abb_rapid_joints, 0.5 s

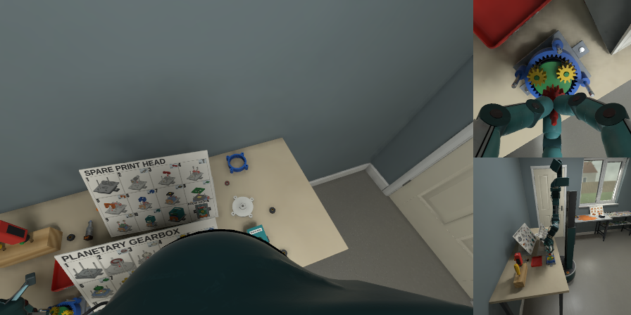R joints -84 35 66 -32 -79 -123, 187 518 133, -1 -1 -100, -89 -46 2, 3, tips 0 -8 152, 9 5 152, -9 5 152. Torso joints 822. Base. Camera 100 -16 856, 55 -13 -82, -23 -97 0
MoveAbsJ [-84.4,35.1,66.2,-32.5,-79.2,-123.3], vmax, fine, tool0;
g_MoveTo 2.7;
Set_thumb [0.0,-8.0,151.9];
Set_index [9.1,5.3,151.7];
Set_middle [-9.0,5.2,151.6];
Set_torso [822.3];
Set_base [0.0,0.0,0.0];

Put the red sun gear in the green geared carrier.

MoveAbsJ [-84.3,34.3,62.1,-32.6,-73.7,-122.1], vmax, fine, tool0;
g_MoveTo 0.0;
Set_thumb [0.0,-1.8,148.8];
Set_index [-0.5,-0.2,145.9];
Set_middle [2.0,-0.8,144.9];
